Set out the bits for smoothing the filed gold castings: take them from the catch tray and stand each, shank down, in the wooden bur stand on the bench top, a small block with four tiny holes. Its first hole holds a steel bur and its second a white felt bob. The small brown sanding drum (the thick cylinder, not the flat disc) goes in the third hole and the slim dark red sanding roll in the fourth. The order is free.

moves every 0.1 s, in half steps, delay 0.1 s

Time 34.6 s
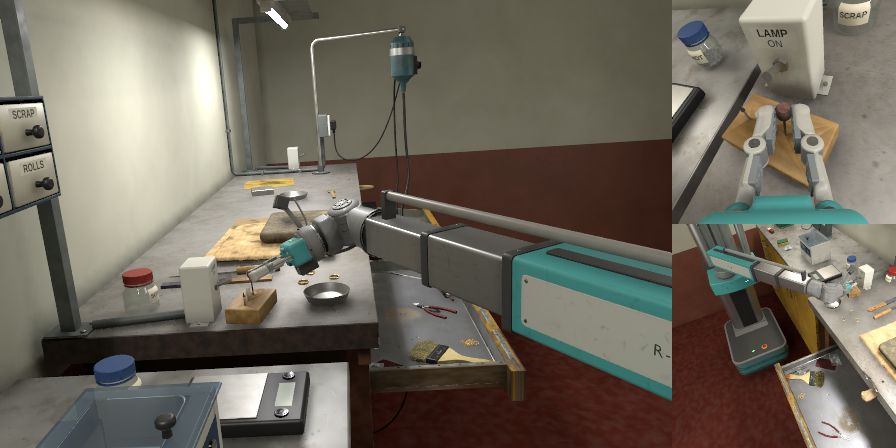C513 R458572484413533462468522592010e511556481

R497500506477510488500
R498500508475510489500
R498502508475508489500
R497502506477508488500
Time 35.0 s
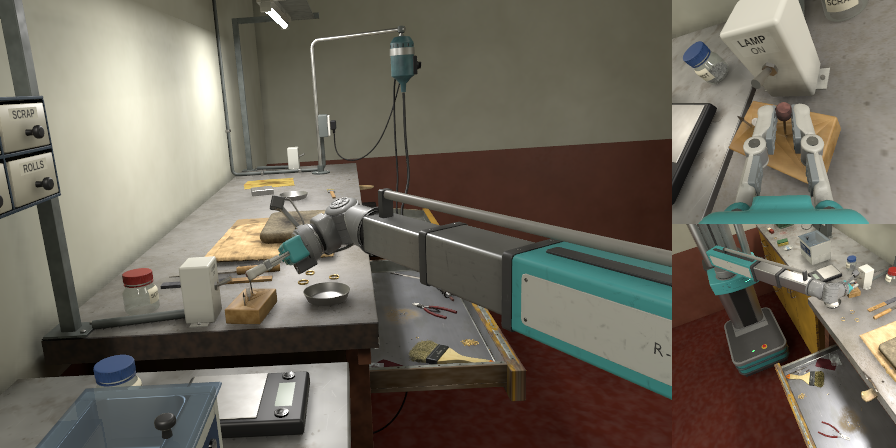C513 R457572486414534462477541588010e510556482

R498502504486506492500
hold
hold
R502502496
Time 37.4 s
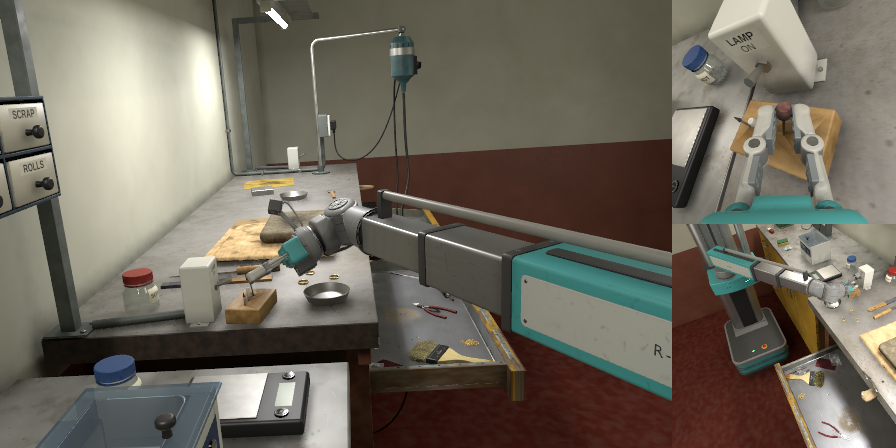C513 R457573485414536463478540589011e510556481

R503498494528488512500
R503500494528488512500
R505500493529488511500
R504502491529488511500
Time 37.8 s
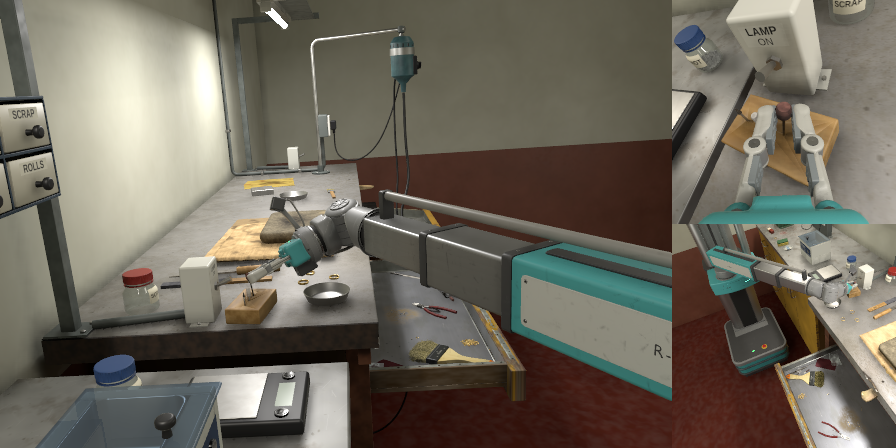C513 R457573483414535463467519593011e511556480

R502504492529488511500
R502504492528488509500
hold
R502504499506498499500
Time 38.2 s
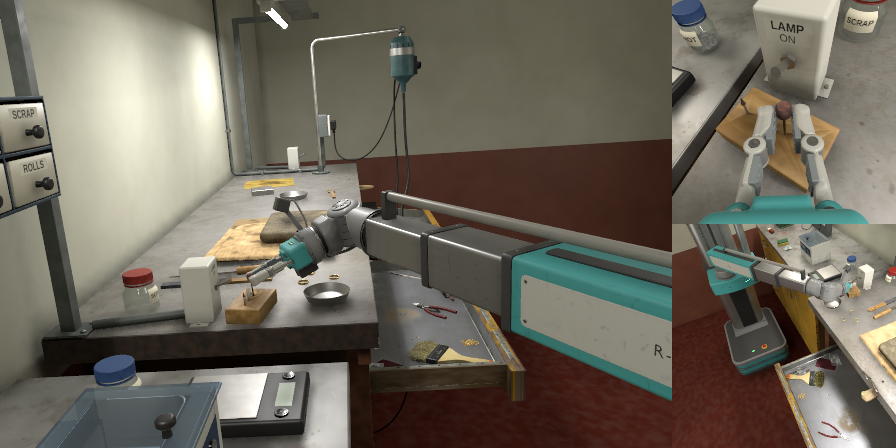C513 R458573482414535463460500592010e512556478

hold
R499504503502500499500
hold
R500500500500500500500
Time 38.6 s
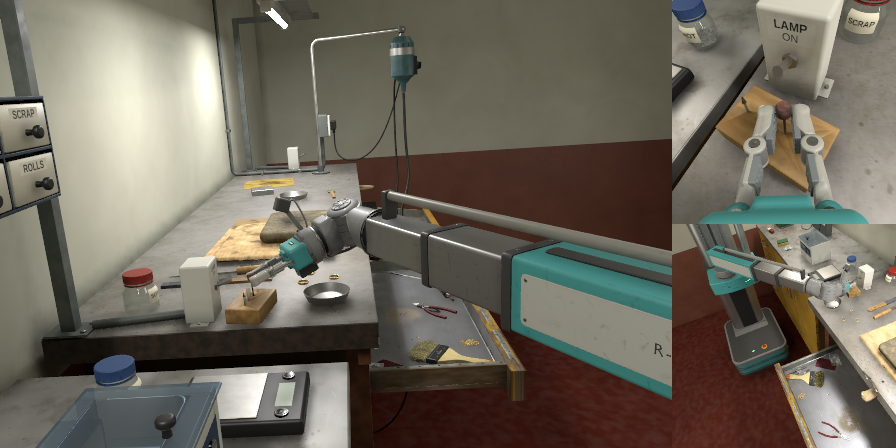C513 R458573482414535463460499592010e511556478

R502498499497500502500
R499496503487504498500
R497498506480508493500
R495498507476510491500
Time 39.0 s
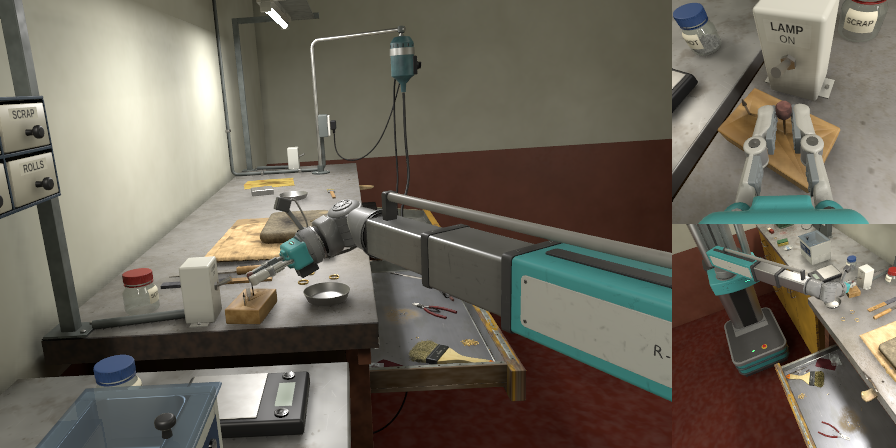C513 R458572482414534462463508592010e512556479

R497498506475510489500
R498500508475510489500
R496500509475510489500
R495500507475510489500
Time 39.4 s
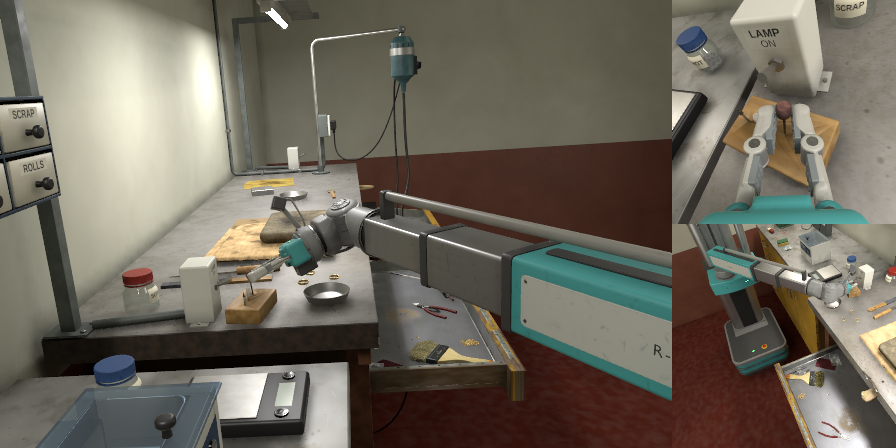C513 R457572484414534463472529592010e511556481

R497500506477510488500
R498502508477510488500
R498502508477510488500
R498502504484506493500
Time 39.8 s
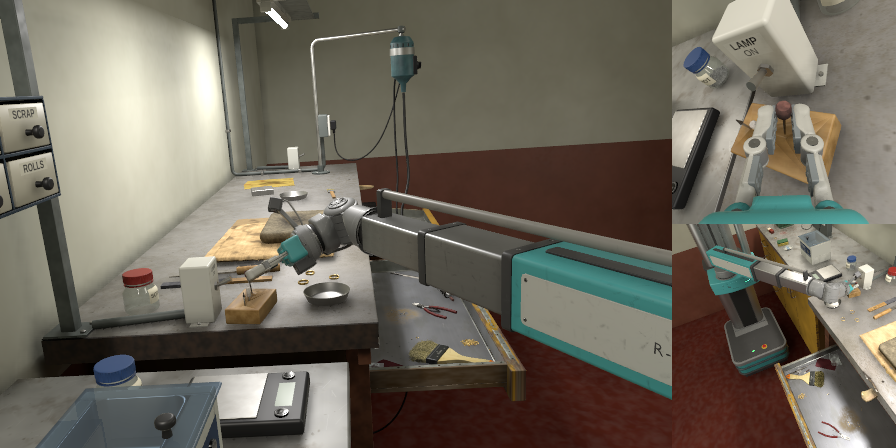C513 R456573486414535463482547586010e510556482

hold
hold
hold
R502492499498500505500
R503486501496500509500
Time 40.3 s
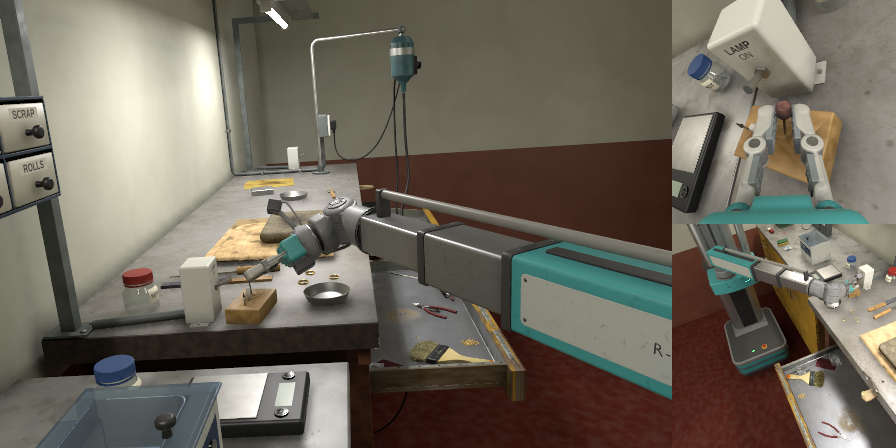C513 R456572486414534463482549585010e510556482

R503490501
R500496500
hold
hold
hold
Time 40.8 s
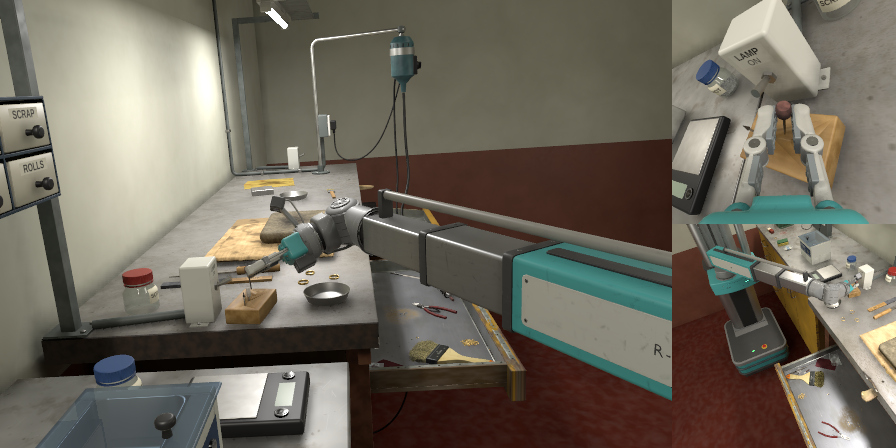C513 R457571486413531462481550584010e511556483

R500504500
R500510500e500510500
R500510500e500512500
Re500506500
R500500500
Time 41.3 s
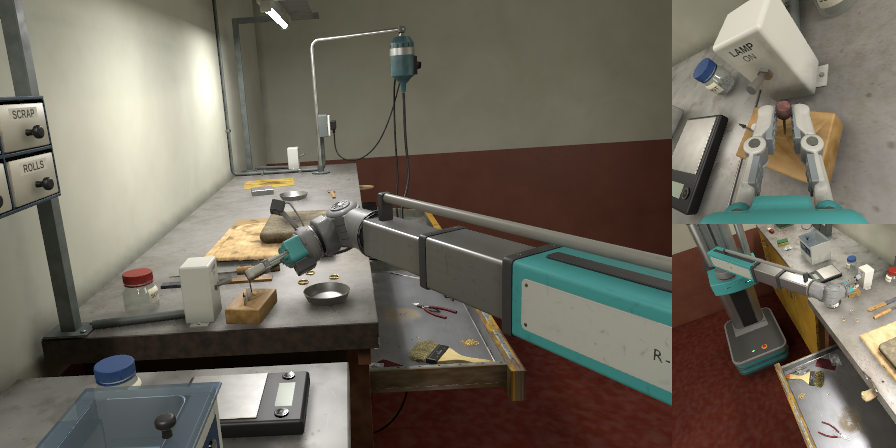C513 R456573486413531462481550585010e510557483

hold
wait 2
R499502498503498501500
hold
R500502500500500500500
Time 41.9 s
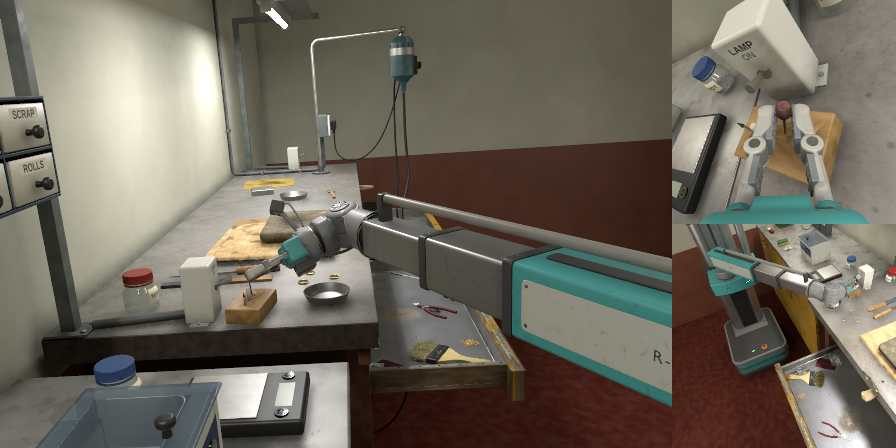C513 R456573486413532462481549585010e510557483

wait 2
R503502498500500500500
R507506496501500497500
hold
R501502497501500497500
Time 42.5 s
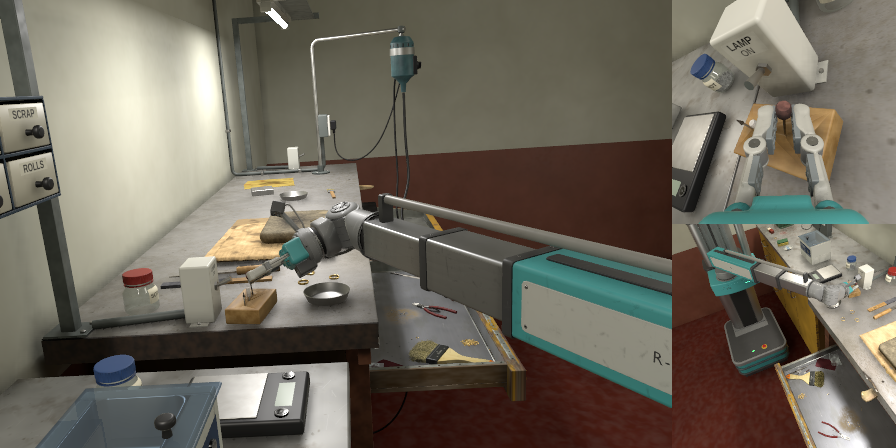C513 R457574485413533462481549585010e511558482

R499502498
R499502498502500499500
hold
hold
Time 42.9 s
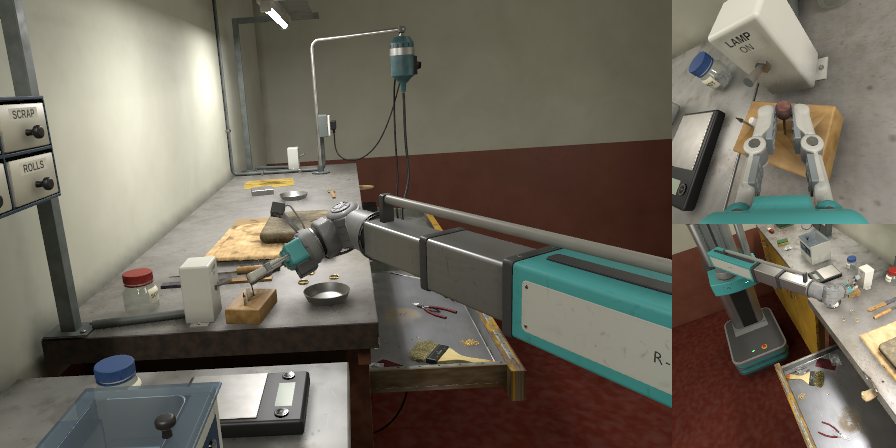C513 R457574485413533463482549585010e511558482

R501498502500500500500
hold
R501498502500500500500
R499500498
hold
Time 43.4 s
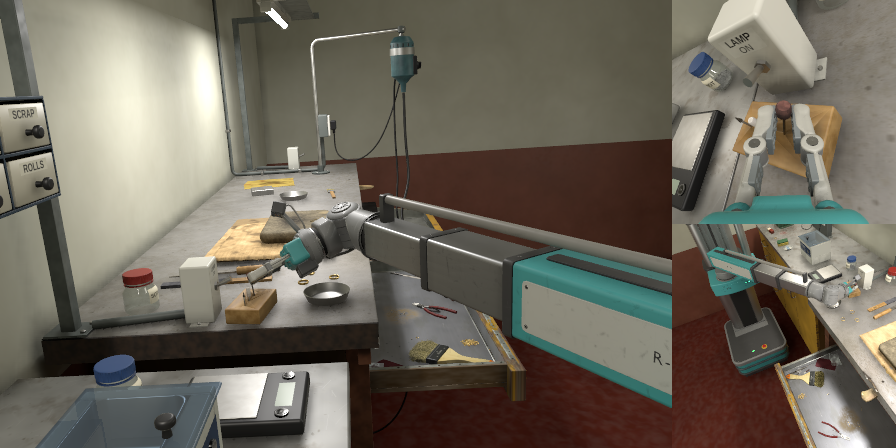C513 R457574485413533462482549585010e511558482

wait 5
R499500498
R499502498502500499500
hold
hold
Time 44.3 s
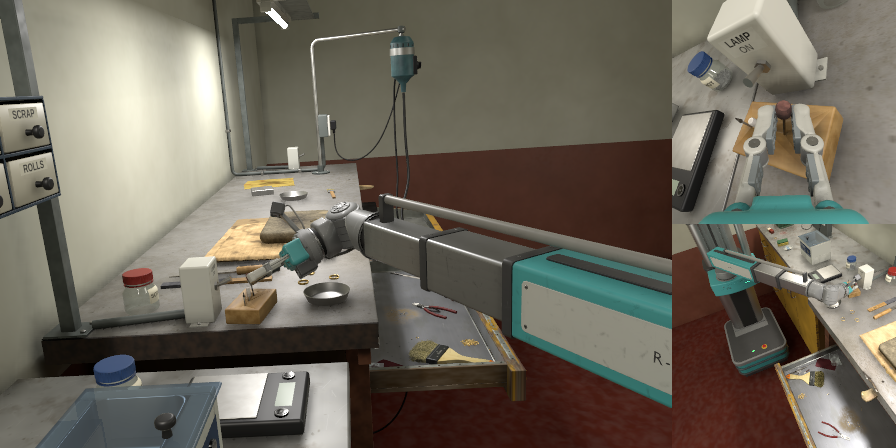C513 R457574485413533463482548586010e511558482

R500502500499500498500
R501502502502500499500
R500500500508496502500
R499500498513494506500
R501500497521492509500
R503498494525490511500
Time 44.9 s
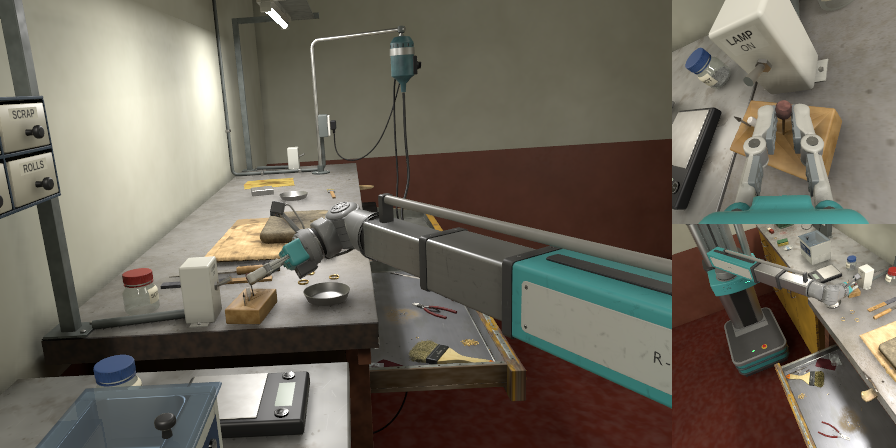C513 R457574485414533462478542588010e511558481

R503498494528490512500
R503498494528490512500
R502500492528490512500
R502500492529488511500
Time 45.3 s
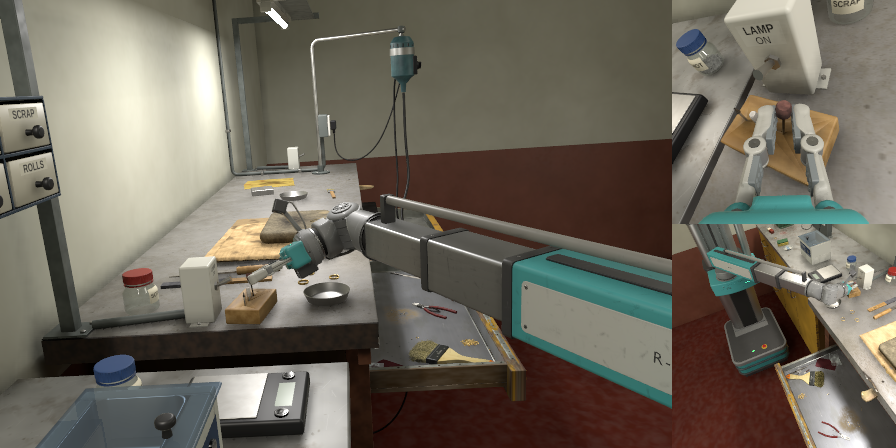C513 R458573484413532463468521592010e512558480

R504502491529488511500
R503502494527490510500
R502502496517494506500
hold
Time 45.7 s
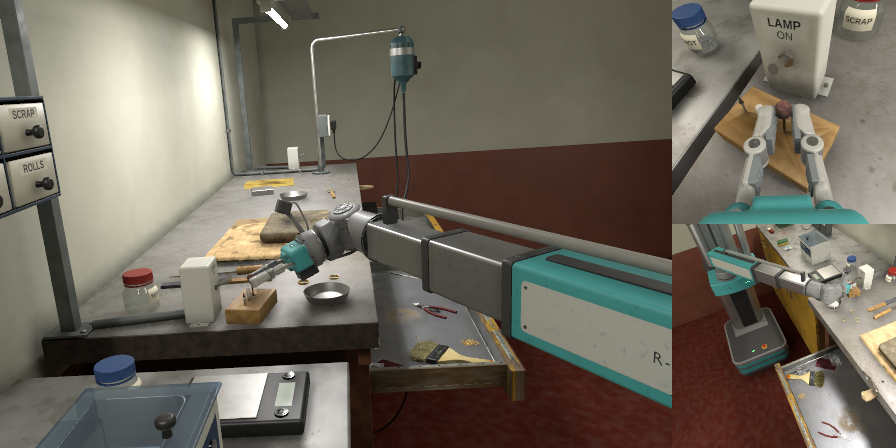C513 R458574482413533463460500592010e512558478

hold
hold
R500508500e500508500
R500520500e500520500
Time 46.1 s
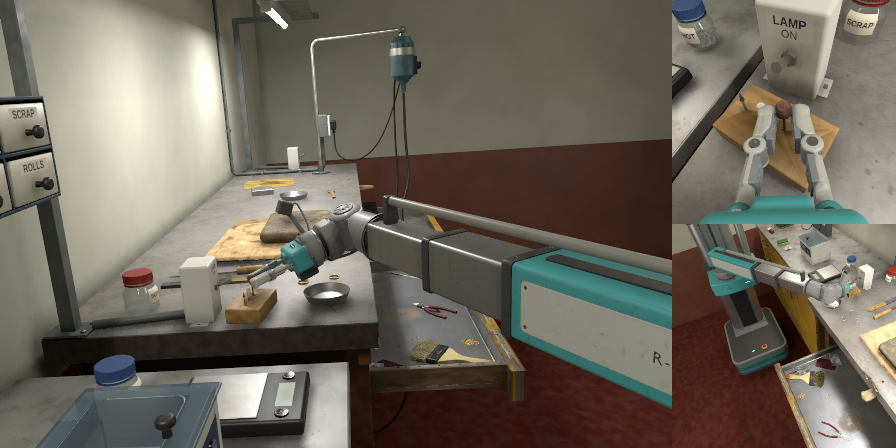C513 R458574482413533463460498592010e512558478

R500528500e500526500
R500520500e500518500
hold
R500498500
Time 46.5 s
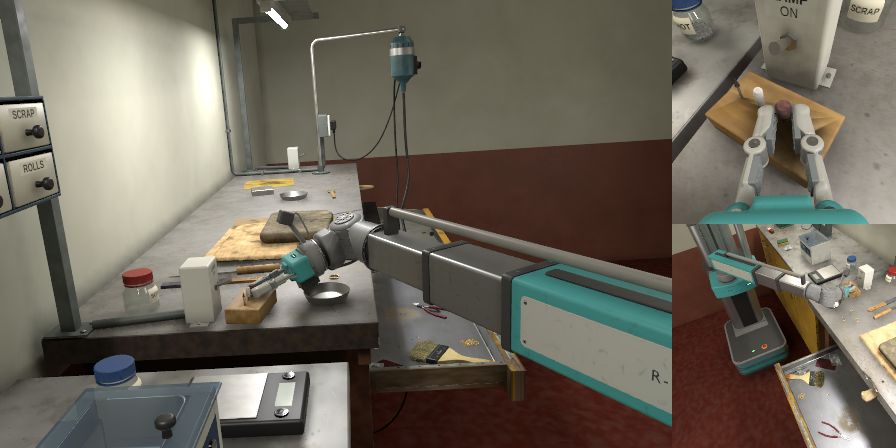C513 R458578482413533463460498592010e512562478

hold
hold
R500500500500500500507
hold
hold
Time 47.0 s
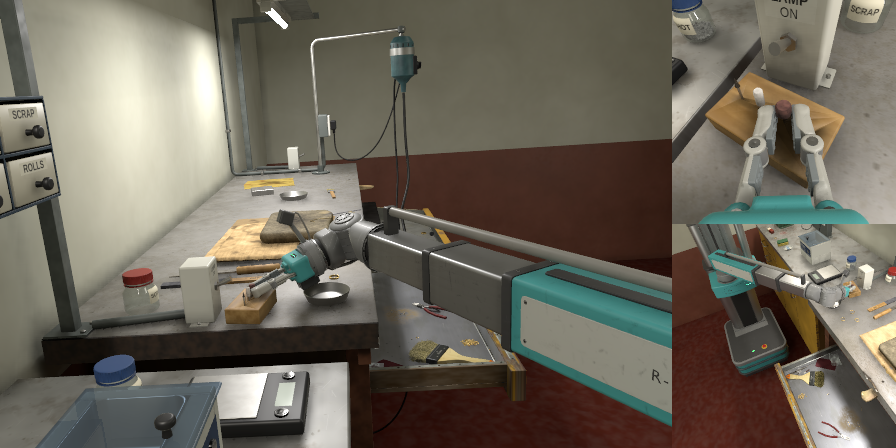C513 R458578482413533463460498592011e512562478

hold
hold
hold
R515496505499500503500
